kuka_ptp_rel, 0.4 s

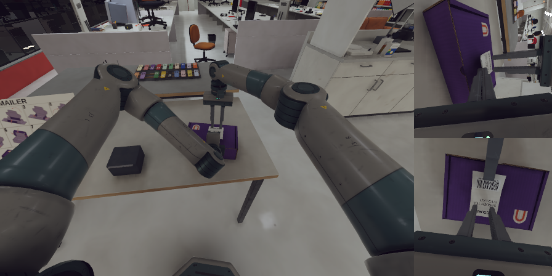R joints 90 -3 -95 42 -81 92 -134, 727 36 888, -13 -1 -99, 0 100 -1, 30. L joints 95 13 -125 124 20 -95 38, 639 37 884, 88 0 -47, 47 0 88, 0. Torso joints 652. Base. Head 7 44. Camera 139 12 1380, 71 9 -70, 12 -99 0

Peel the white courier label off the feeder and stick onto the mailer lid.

R: PTP_REL {A1 -1.04, A2 -0.74, A3 -0.36, A4 -1.78, A5 -0.46, A6 -0.74, A7 -1.07}
L: PTP_REL {A1 0.13, A2 -0.12, A3 -0.25, A4 -0.03, A5 0.05, A6 0.13, A7 0.28}
L: GRIP(0.0)
SET_torso({t1 -0.8})
